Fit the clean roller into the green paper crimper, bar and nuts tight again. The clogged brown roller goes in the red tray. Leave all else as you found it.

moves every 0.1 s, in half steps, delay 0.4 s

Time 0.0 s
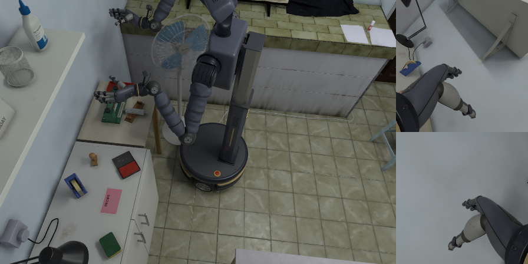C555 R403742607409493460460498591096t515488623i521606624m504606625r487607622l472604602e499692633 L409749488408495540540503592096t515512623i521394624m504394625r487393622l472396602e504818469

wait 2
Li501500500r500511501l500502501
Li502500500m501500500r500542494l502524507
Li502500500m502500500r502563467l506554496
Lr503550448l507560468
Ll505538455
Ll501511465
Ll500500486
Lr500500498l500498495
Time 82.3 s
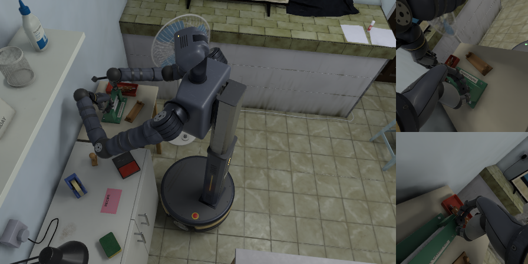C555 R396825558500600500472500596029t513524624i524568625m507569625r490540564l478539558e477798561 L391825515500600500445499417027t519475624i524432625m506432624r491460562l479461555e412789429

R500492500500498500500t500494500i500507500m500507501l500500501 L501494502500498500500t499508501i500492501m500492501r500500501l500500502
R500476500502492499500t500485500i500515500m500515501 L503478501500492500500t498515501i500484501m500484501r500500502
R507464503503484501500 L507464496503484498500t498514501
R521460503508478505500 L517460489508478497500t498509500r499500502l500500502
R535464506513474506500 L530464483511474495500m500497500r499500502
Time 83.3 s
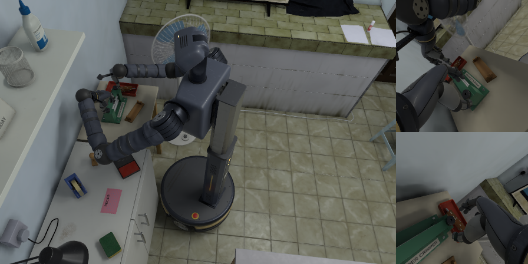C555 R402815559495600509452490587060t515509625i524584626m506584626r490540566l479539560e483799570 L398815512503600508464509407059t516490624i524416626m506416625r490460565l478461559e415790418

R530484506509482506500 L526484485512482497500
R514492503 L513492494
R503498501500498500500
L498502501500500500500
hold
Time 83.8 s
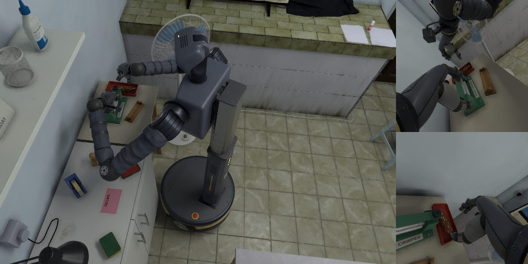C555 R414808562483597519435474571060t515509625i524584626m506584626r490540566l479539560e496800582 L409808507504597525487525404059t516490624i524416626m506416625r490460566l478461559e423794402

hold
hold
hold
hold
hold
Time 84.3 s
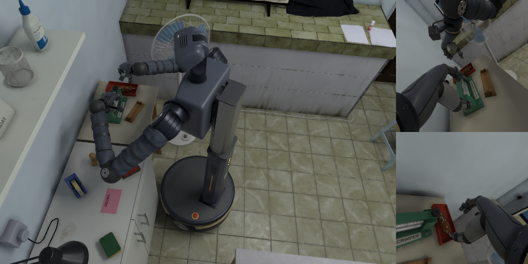C555 R414808562483597519435474571060t515509625i524584626m506584626r490540566l479539560e496800582 L409808507503597525487526404059t516490624i524416626m506416625r490460566l478461559e423794402

hold
hold
hold
hold
hold
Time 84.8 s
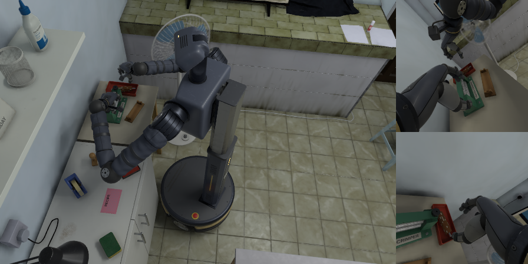C555 R414808562483597519435474571060t515509625i524584626m506584626r490540566l479539560e496800582 L408808508504597525487525404059t516490624i524416626m506416625r490460566l478461559e423794402

hold
hold
hold
hold
hold
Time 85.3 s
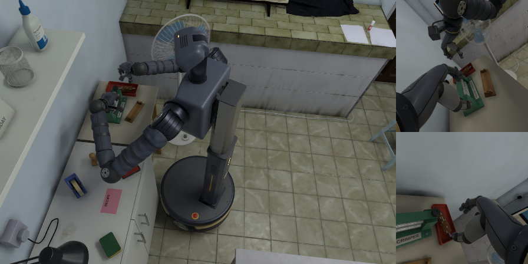C555 R414808562483597519435474571060t515509625i524584626m506584626r490540566l479539560e496800582 L408808508503597525487525404059t516490624i524416626m506416625r490460566l478461559e423794402

done
